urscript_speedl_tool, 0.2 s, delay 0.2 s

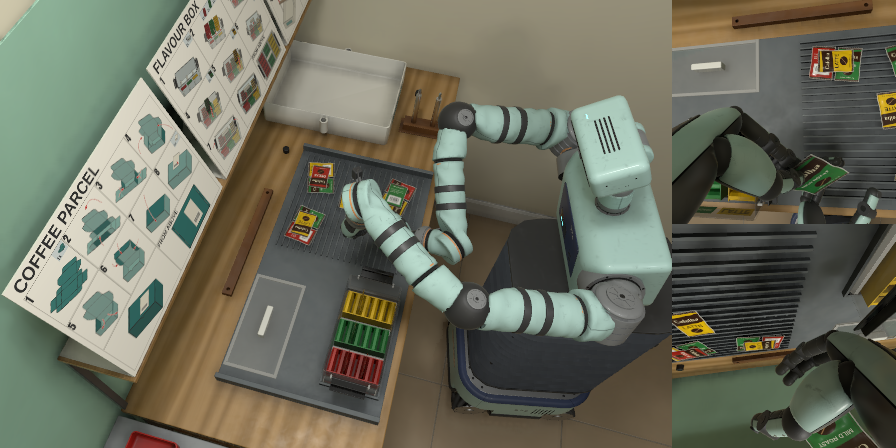R 145 1180 740, -60 -5 80, -56 74 -37, 42, tips 13 11 105, 18 67 106, 4 64 106. L 99 1111 681, 54 73 42, 69 -67 27, 0, tips 12 -30 104, 18 -41 105, 4 -44 105. Base. Camera 1343, 2 85 52, 100 -2 0

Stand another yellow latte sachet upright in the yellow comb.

speedl(in_tool([0.039, 0.021, 0.136, -0.85, 0.96, 0.08]), a=5) # right
rq_move(76) # right
set_thumb([0.000, 0.000, 0.000]) # right
set_index([0.000, 0.000, 0.000]) # right
set_middle([0.000, 0.000, 0.000]) # right
speedl(in_tool([-0.219, -0.002, -0.121, 0.58, -0.29, 0.76]), a=5) # left
rq_move(255) # left
set_thumb([0.000, 0.000, 0.000]) # left
set_index([0.000, 0.000, 0.000]) # left
set_middle([0.000, 0.000, 0.000]) # left
set_base([0.000, 0.000, 0.00])
